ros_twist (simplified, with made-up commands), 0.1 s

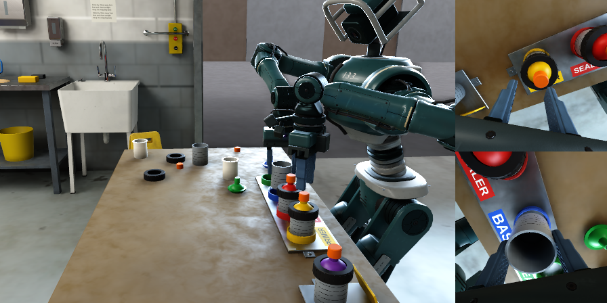R 328 151 94, -1 0 -100, 99 -11 -1, 57. L 331 404 157, 0 0 -100, -57 -82 0, 39. Base. Camera 577 1263 490, -8 -95 -29, -100 8 1

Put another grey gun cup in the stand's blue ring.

right_twist: {linear: {x: 0.004, y: -0.006, z: -0.015}, angular: {x: 0.00, y: 0.00, z: 0.00}}
right_gripper: {position: 0.047}
left_twist: {linear: {x: 0.000, y: 0.000, z: 0.000}, angular: {x: 0.00, y: 0.00, z: 0.00}}
left_gripper: {position: 0.039}
cmd_vel: {linear: {x: 0.000, y: 0.000}, angular: {z: 0.00}}
